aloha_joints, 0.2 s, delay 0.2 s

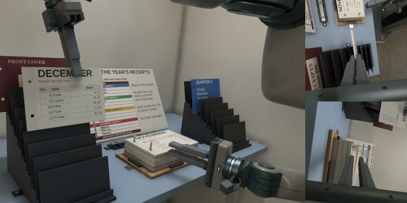R joints -22 8 -51 114 -97 -28 -6, 380 89 84, 93 38 1, -1 0 100, 14. L joints 96 64 -92 107 -69 94 -36, 498 353 294, -21 -20 -96, -96 -14 25, 4. Torso joints 743. Base. Camera -177 580 383, 80 -57 -21, -56 -82 10
[1.684, 1.119, -1.599, 1.876, -1.203, 1.640, -0.629, 0.03, -0.388, 0.136, -0.895, 1.982, -1.700, -0.487, -0.111, 0.11, 0.743, 0.000, 0.000, 0.000]

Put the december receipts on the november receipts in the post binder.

[1.687, 0.917, -1.590, 1.897, -1.185, 1.566, -0.418, 0.00, -0.225, 0.223, -1.085, 1.872, -2.104, -0.751, 0.251, 0.11, 0.744, 0.000, 0.000, 0.000]
